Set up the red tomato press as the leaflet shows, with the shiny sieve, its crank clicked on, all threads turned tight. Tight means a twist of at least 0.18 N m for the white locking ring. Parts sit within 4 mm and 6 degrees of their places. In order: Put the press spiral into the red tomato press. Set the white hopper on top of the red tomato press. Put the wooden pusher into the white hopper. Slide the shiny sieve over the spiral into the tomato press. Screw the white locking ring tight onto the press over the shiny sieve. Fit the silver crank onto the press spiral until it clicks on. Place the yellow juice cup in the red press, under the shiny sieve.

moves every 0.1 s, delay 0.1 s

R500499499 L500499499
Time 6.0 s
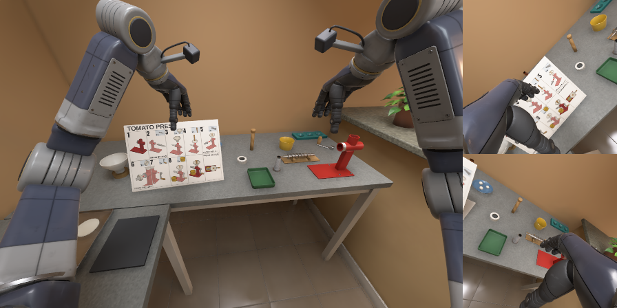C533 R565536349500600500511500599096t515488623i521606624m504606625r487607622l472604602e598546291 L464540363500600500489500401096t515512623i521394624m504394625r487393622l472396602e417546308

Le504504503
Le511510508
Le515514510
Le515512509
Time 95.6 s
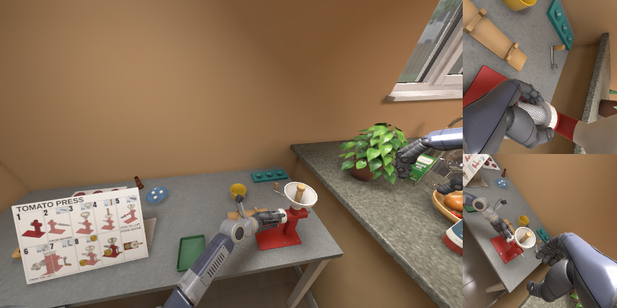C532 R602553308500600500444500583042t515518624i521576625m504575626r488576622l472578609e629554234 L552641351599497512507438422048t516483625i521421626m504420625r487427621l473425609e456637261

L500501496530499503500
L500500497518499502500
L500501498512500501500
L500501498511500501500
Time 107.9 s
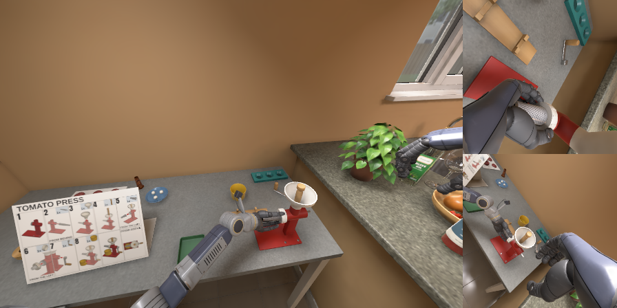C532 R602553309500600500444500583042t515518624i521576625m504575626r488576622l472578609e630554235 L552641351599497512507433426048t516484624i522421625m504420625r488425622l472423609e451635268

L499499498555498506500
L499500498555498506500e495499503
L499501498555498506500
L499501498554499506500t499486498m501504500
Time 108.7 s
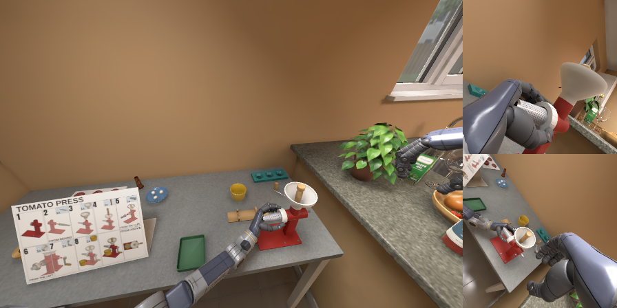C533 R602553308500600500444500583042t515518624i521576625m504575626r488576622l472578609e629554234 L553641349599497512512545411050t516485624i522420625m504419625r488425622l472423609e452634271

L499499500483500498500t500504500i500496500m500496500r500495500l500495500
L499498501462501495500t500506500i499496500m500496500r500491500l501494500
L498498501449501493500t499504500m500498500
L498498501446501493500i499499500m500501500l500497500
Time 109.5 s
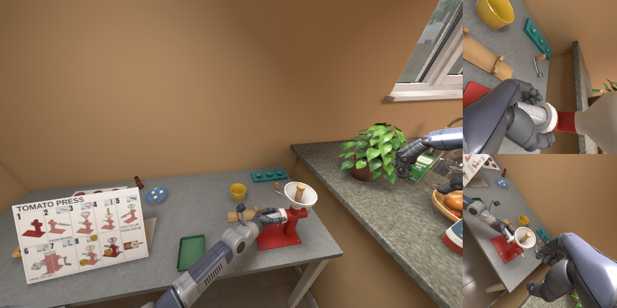C532 R602553309500600500444500583042t515518624i521576625m504575626r488576622l472578609e629554235 L552641351599496513506425434061t515491624i521415625m504416625r488415622l473413609e451635270

L499501501446502494500
L499501500445503494500
L499501500445503494500
L499501500446502494500t500498500i500501500r500501500l500501500
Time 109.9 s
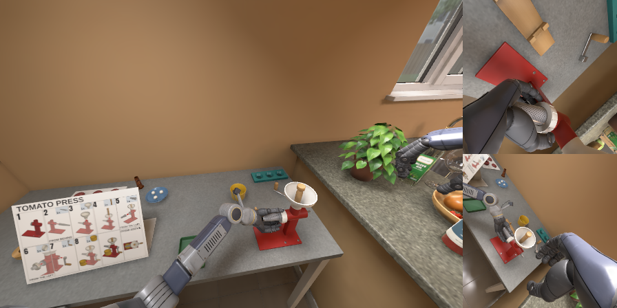C532 R602553309500600500444500583042t515518624i521576625m504575626r488576622l472578609e629554234 L552641351599497513497400500061t515491624i521415625m504416625r488415622l473413609e455627284

L499501500449502494500t500490500i500510500m500509500r500509500l500509500
L499501500452502494500t500496500i500502500m500501500r500506500l500506500
L500500499460502495500t500492500i500503500m500502500r500505500l500505500
L500498499478501497500t501490499i500504499m500502499
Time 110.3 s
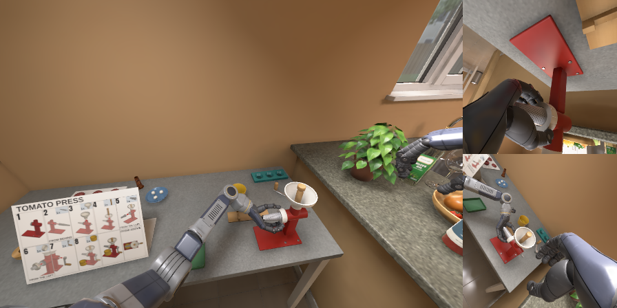C533 R602553308500600500444500583042t515518624i521576625m504575626r488576622l472578609e629554234 L552642351599497512489432573052t515485624i521419625m504417625r488421622l473420609e463616296

Lt501487499i500506500
Lt500487498i500509499m500506499r500502500
Lm500507499r500503500l500502500
L499499499506500501500r500503500l500503500
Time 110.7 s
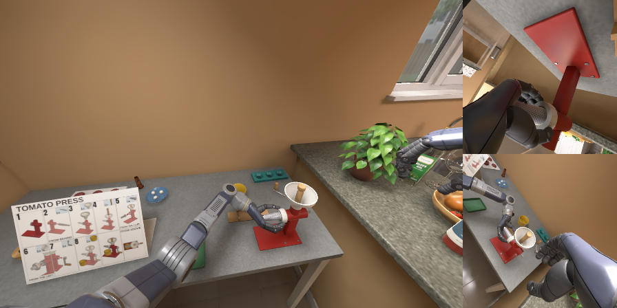C533 R602553308500600500444500583042t515518624i521576625m504575626r488576622l472578609e630554234 L552642351599496512488437577049t516482624i522419625m504418625r488423622l473421609e464615297

L499499499523500504500i499509499e487512491
L499498500539499506500
L499498499548498506500
L500498499553498506500
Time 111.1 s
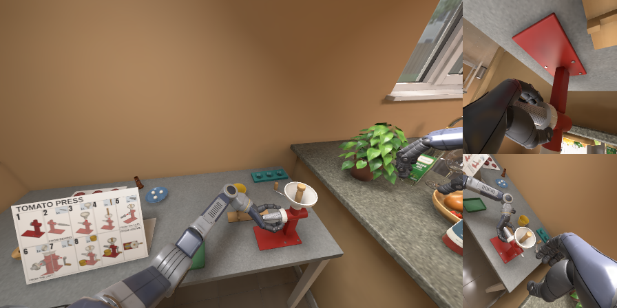C533 R602553308500600500444500583042t515518624i521576625m504575626r488576622l472578609e629554234 L552642351599497512492411545048t516483624i521420625m503419625r488425622l473424609e457623289

L500498498555498507500
L500497498555498507500
L500498497555499507500e489517466
L500498497555498507500
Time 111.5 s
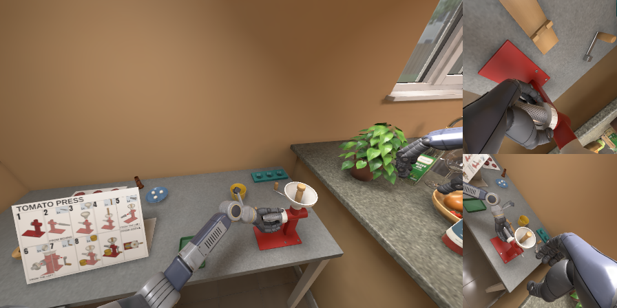C532 R602553308500600500444500583042t515518624i521576625m504575626r488576622l472578609e630554234 L552641351599497512503410456048t516483624i521421625m503420625r488425622l473424609e452633275

L500499497555498506500
L500500496555498506500t499486498i500507500m501504500
L500500497555498507500
L500501497555498507500
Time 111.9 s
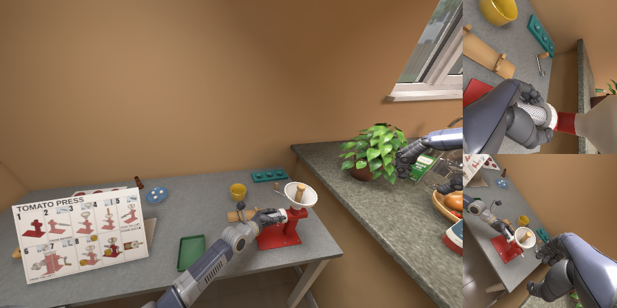C532 R602553309500600500444500583042t515518624i521576625m504575626r488576622l472578609e630554234 L553641351599497512510463408048t515483624i521421625m504419625r488425622l473424609e449636265

L499502498556498506500
L499503498554499506500t500488498i500506499
L499502498536499504500t500495500i500502500m500502500
Lt500501500i500499500m500499500r500499500l500499500
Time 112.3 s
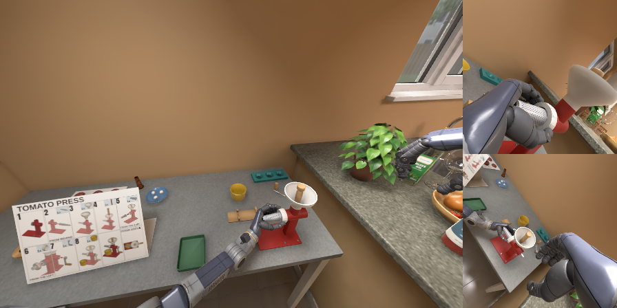C532 R602553309500600500444500583042t515518624i521576625m504575626r488576622l472578609e630554235 L553641350599497512512541409048t515483624i521421626m504419625r488425622l473424609e452634272

Lt500502500i500498500m500498500r500498500l500498500
L499500500496500500500t499503500i500497500m500497500r500496500l500496500
L499500500479500498500t499504500i500496500m500496500r500495500l500495500
L499499501459501495500t500506500i500496500r500491500l501495500
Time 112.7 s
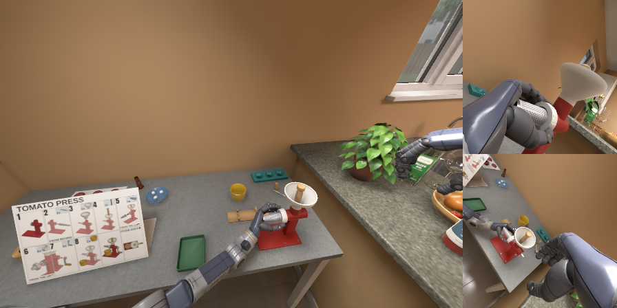C532 R602553308500600500444500583042t515518624i521576625m504575626r488576622l472578609e630554234 L553641350599497512512540409054t515486624i521418626m504416625r488422622l473421610e451635270

L498498501448501493500t500504500i500498500m500499500r500493500l500496500
L498498501445501493500m500501500l500496500
L498499501445502494500r500499500l499497500
L499500500446502494500e506496515
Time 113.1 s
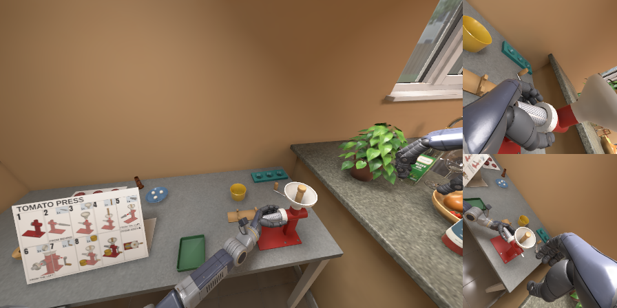C532 R602553309500600500444500583042t515518624i521576625m504575626r488576622l472578609e630554235 L553641351599496512510464407061t515491624i521415626m504415625r488415622l473414610e450636265

L499501501446502494500l500499500
L499502501446502494500
L499501500446502494500
L499501500445503494500
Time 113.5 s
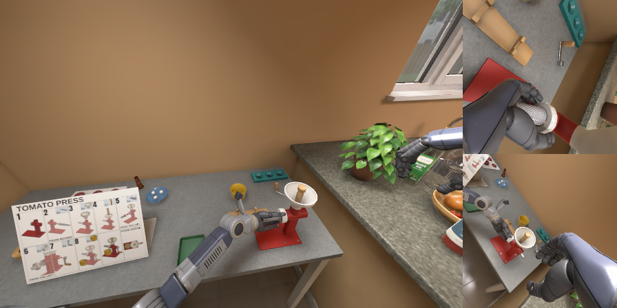C532 R602553309500600500444500583042t515518624i521576625m504575626r488576622l472578609e629554234 L553641351599497513500404473061t515491624i521415626m504415625r488415622l473413609e453631277

L499501500445503494500
L499501500446502494500t500498500i500502500m500503500r500502500l500502500
L499501500449502494500t500489500i500510500m500511500r500511500l500510500
L499501500453502494500t501497500i499501500m500501500r500506500l500505500
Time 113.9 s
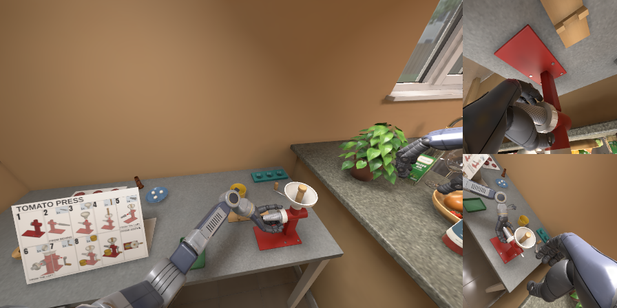C532 R602553308500600500444500583042t515518624i521576625m504575626r488576622l472578609e629554234 L552642351599497512492410543058t515490624i521416626m504417625r488416622l473415610e460621291

L499500499464501495500t501493500i499502500m500500499r500504500l500503499
L499498499482501498500t501491499i499503499m500501499
L499498499495500500500t501488498i500506499m500503499
Lt501487498i500508499m500507500r500502500l500501500
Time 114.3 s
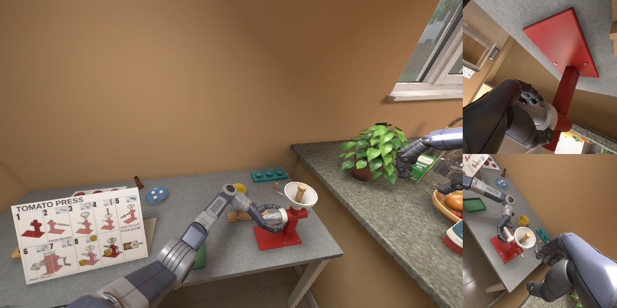C533 R602553308500600500444500583042t515518624i521576625m504575626r488576622l472578609e629554234 L552642351599497512489437577050t515484625i521419625m504418625r488422622l473420609e464615296

Lt500487498i500509499r500504500l500504500
L499498500509501502500m500507499
L499498500527500504500m500507499e486512491
L499498500542499506500
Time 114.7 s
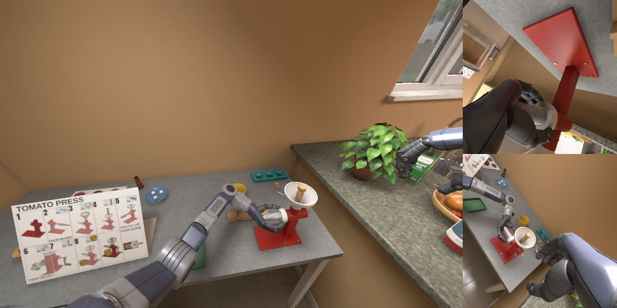C533 R602553308500600500444500583042t515518624i521576625m504575626r488576622l472578609e629554234 L552642351599496512489429570049t516483624i521420625m504419625r488425622l473424609e461618294

L499497499550498507500
L500497499553498507500
L500498499554498507500
L500498498555498507500
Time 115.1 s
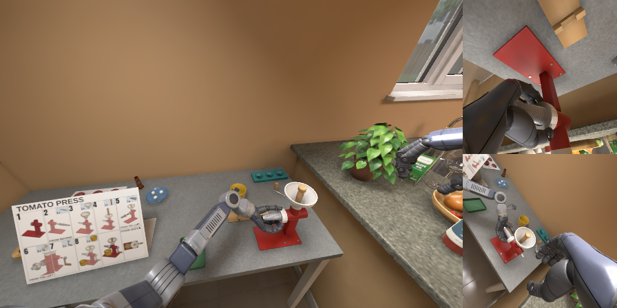C532 R602553308500600500444500583042t515518624i521576625m504575626r488576622l472578609e630554234 L553641352599497512498400492048t516484624i521421625m503420625r488426622l473424609e454629282

L500498497555498506500
L500498497555498506500e491515467
L500499497555498507500
L500499497555498507500
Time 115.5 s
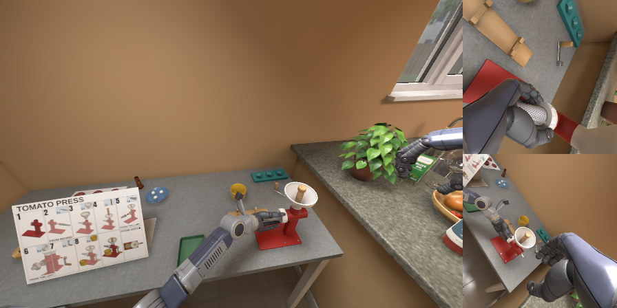C532 R602553309500600500444500583042t515518624i521576625m504575626r488576622l472578609e630554234 L553641351599497512507431428048t516484624i521421625m503420625r488426622l473424609e450635267

L500500497555498506500
L499501497555498506500
L499502497555498507500
L499502497551499506500t499489499i500505500m501504500
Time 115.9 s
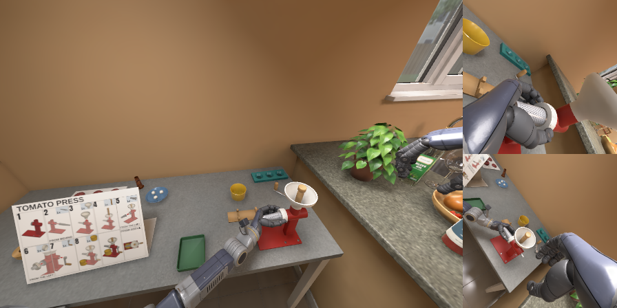C532 R602553309500600500444500583042t515518624i521576625m504575626r488576622l472578609e630554235 L553640350599497512512508401048t516484624i521422625m503420625r488426622l473424609e450635267

L499502498531499503500t499496500i500502500m500501500
Lt500501500i500499500m500499500r500499500l500499500
Lt500502500i500498500m500498500r500497500l500497500
L499500499494500499500t499503500i500497500m500497500r500496500l500496500
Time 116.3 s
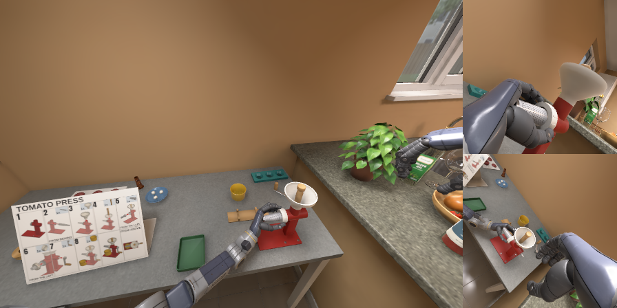C532 R602553308500600500444500583042t515518624i521576625m504575626r488576622l472578609e630554234 L553641349599497512512545411052t516485625i522419625m504418626r488425622l473423609e453634271

L499499500475501497500t499504500i500496500m500496500r500495500l500495500
L499499501455501495500t499505500i499496500r500491500l500492500
L498498501447501493500i499498500m500499500
L498498501446501493500m500501500l501498500
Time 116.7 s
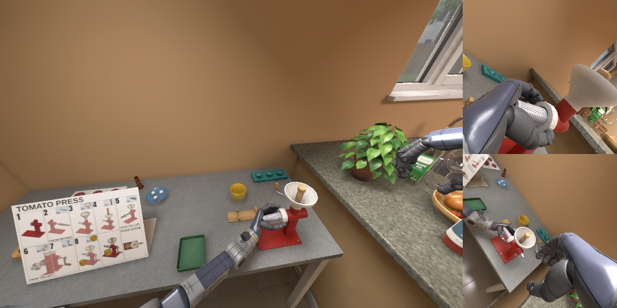C532 R602553308500600500444500583042t515518624i521576625m504575626r488576622l472578609e629554234 L553641350599497512512500401060t515490625i521415625m504414626r488417622l472415609e449636265

L498500501445502494500r500499500l500499500
L499500500445502494500
L499500501446502494500
L499501501446502494500
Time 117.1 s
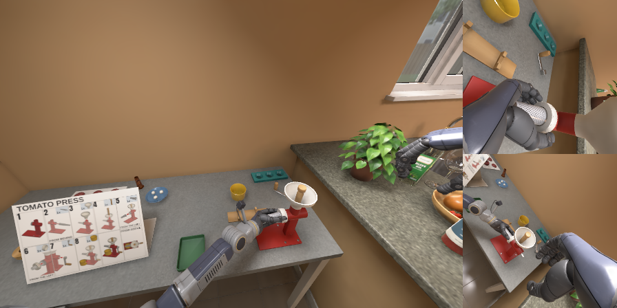C532 R602553309500600500444500583042t515518624i521576625m504575626r488576622l472578609e629554235 L553641351599496512506426433061t515491625i521415625m504415626r488415622l472413609e452634271

L499502500446502494500
L499502500446502494500
L499501500446503494500e512474539
L498500500446503494500t500497500i500504500m500505500r500504500l500505500
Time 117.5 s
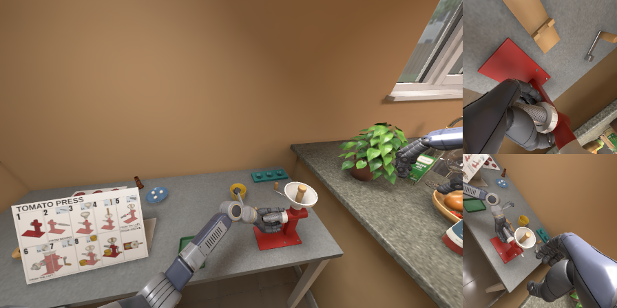C532 R602553308500600500444500583042t515518624i521576625m504575626r488576622l472578609e629554234 L553642351599497512494402518061t515491625i521415625m504415626r488415622l472413609e456626286

L498500500450502494500t500489500i500511500m500511500r500511500l500511500
L499500499454502495500t500496500i500502500m500501500r500506500l500505500
L500498499467501496500t501493499i500502500m500501499r500503499l500502500
L500497499485500498500t501489498i500504499m500502498
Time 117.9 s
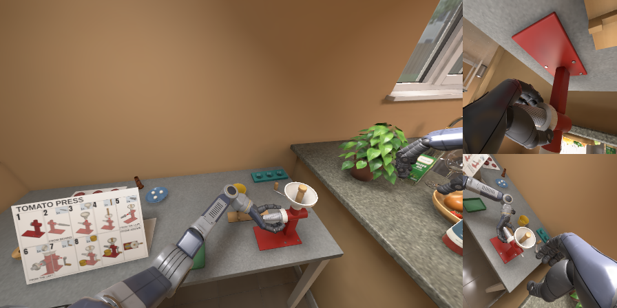C533 R602553308500600500444500583042t515518624i521576625m504575626r488576622l472578609e629554234 L553643351599497512489432572052t515486625i521420626m504419626r488423622l472421609e464616296

hold
Lt500487498i500509499m500507499r500504500l500504500
L499498500
L499498500512500503500
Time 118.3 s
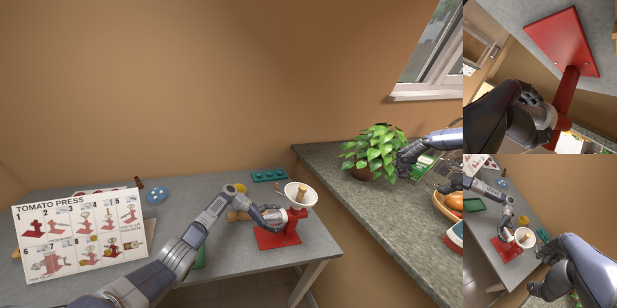C533 R602553308500600500444500583042t515518624i521576625m504575626r488576622l472578609e630554234 L553642351599496513488437577049t516483624i521420625m504419625r487424621l472423609e464615297

L499497500530500505500
L499497500542499506500
L499497499546498507500e481521478
L499497499548498507500
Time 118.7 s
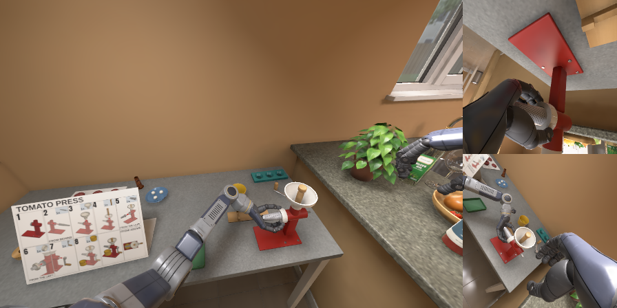C533 R602553308500600500444500583042t515518624i521576625m504575626r488576622l472578609e629554234 L553642351599496512492409540048t516483624i521421625m503419625r487426621l472424609e457624288

L499497499549499506500
L499497498548499506500
L500498497548498506500
L500498497548498505500
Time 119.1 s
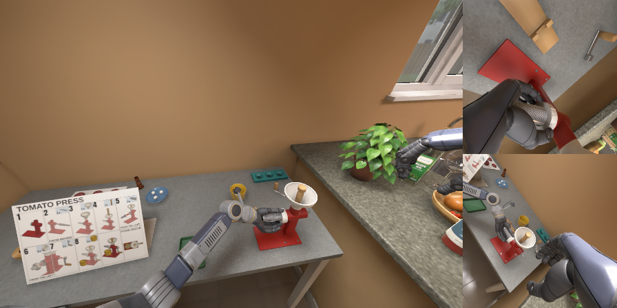C532 R602553308500600500444500583042t515518624i521576625m504575626r488576622l472578609e629554234 L553641351599497512501405469048t516483624i521421625m503419625r487426621l472424609e452632275

L499498497548498505500
L500499497548498506500
L500500497548498506500
L499500497548499505500
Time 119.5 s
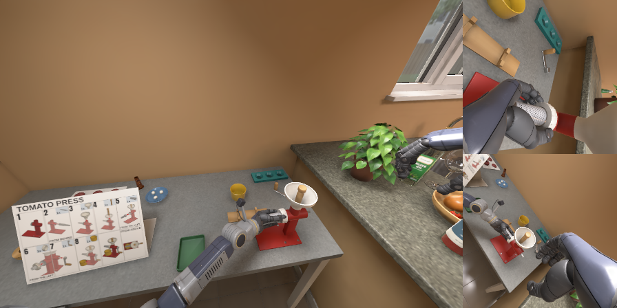C532 R602553308500600500444500583042t515518624i521576625m504575626r488576622l472578609e629554234 L553641351599498512509450414048t515483624i521421625m503420625r487426621l472424609e450636265

L499501497548499505500e497499505
L499501497539499504500t500493499i500504500m501503500
L499501497519499502500t500499500i500499500m500499500
L499501498t500501500i500498500m500498500r500498500l500498500
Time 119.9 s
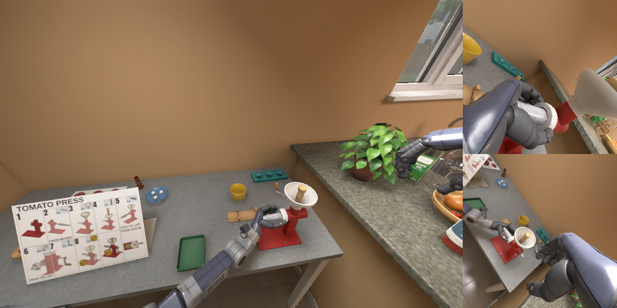C533 R602553308500600500444500583042t515518624i521576625m504575626r488576622l472578609e629554234 L553641350599497512512511401049t515484624i521421625m503419625r487426621l472424609e450636266

L499501499498500500500t500502500i500497500m500497500r500497500l500497500
L499500499488500499500t500503500i500497500m500497500r500495500l500495500
L499500500470501496500t500506500i500496500m500496500r500492500l500492500
L498500501457501494500m500499500r500492500l501494500
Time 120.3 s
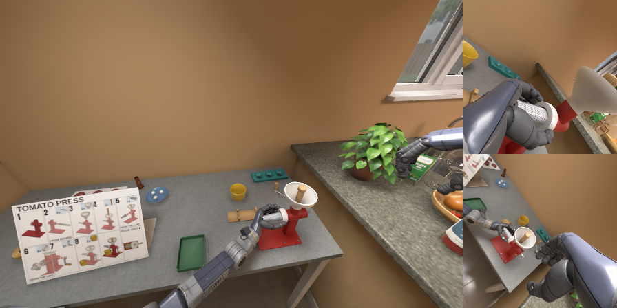C532 R602553308500600500444500583042t515518624i521576625m504575626r488576622l472578609e630554234 L553641350599497512512498401055t515487624i521417625m503416625r487422621l472420609e449636265

L498499501453501494500
L499499500452501494500m501501500l500497500
L499499500452502495500
L499499501453502495500
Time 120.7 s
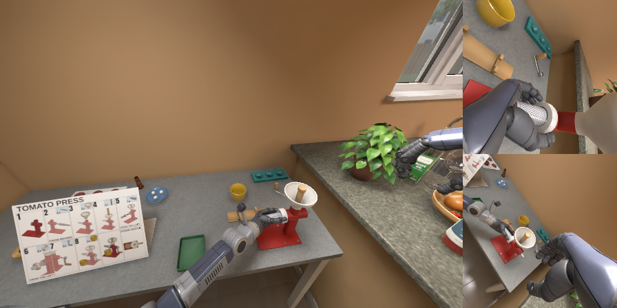C532 R602553309500600500444500583042t515518624i521576625m504575626r488576622l472578609e629554234 L553641351599497512506426433061t515491624i521415625m504415625r487415621l472413609e451635270

L499500501453502495500
L499501500453502495500
L499500499453502495500
L499500499452502495500
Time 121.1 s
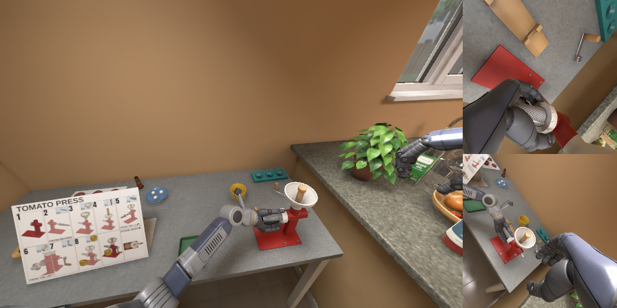C533 R602553308500600500444500583042t515518624i521576625m504575626r488576622l472578609e629554234 L553641351599497512498401489061t515491624i521415625m504415625r487415621l472413609e455628282

L499500499452501495500
L499499499453501495500t500492500i500508500m500507500r500508500l500508500
L499499499455502494500t500497500i500501500m500501500r500505500l500506500
L500498499463502495500i500501500m500501500r500501500l500501500
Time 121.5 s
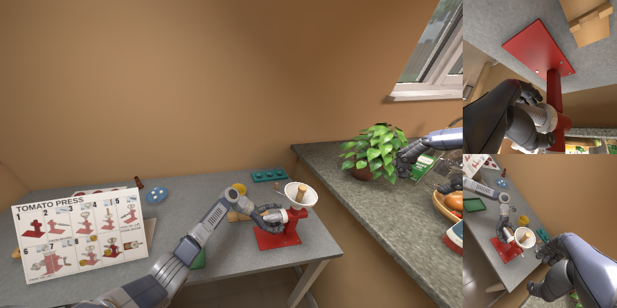C533 R602553308500600500444500583042t515518624i521576625m504575626r488576622l472578609e630554234 L553642351599497512490419557054t515488624i521419625m504418625r487419621l472418609e462619294

L501497499480501498500t500496500i500505500r500505500l500504500
L500497500494500500500i500505500r500505500
L501497500i500505500l500504500
Lt500499500i499501500r500501500l500501500
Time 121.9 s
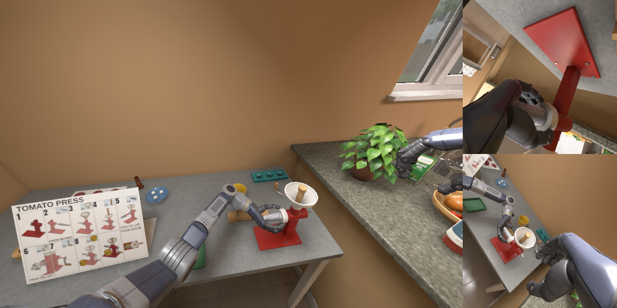C533 R602553308500600500444500583042t515518624i521576625m504575626r488576622l472578609e630554234 L553642351599496512488438577051t515485624i522421626m504418625r487424621l472422609e465615297

L501498501507500502500t500493499i499505499m500502499
L501497501520499504500t500485498i499509499m500504499e489509494
L501497501531499505500t501480496i500512498m500505499
L500497500536499505500m500505500
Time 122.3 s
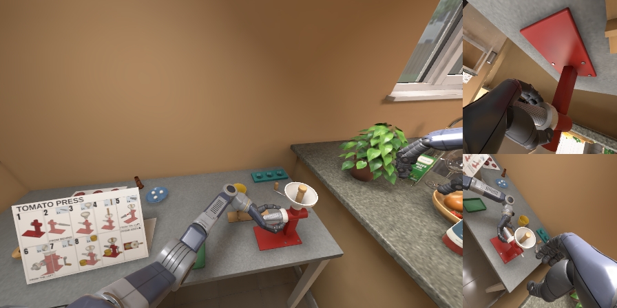C533 R602553308500600500444500583042t515518624i521576625m504575626r488576622l472578609e630554234 L553642351599496512489425565048t516483624i521421625m504419625r487425621l472422609e461619293

L500497499538499505500t500481496i500514498m500507499r500502500l500502500
L501498499538499505500
L501498499537499505500m500506499
L501497499537499505500
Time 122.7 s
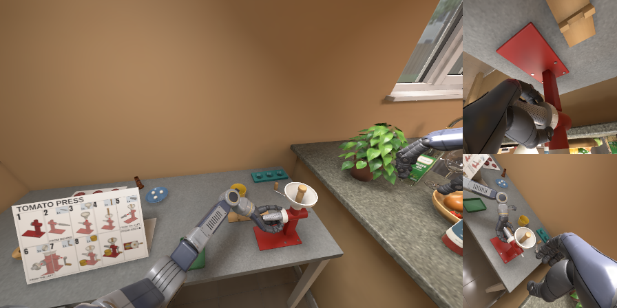C532 R602553308500600500444500583042t515518624i521576625m504575626r488576622l472578609e630554234 L553642351599497512495402517047t517482624i521421625m504420625r487427621l472424609e456627285

L501497499538499505500
L501497499539499505500
L501497498533499504500t496481496
L500497497519500502500
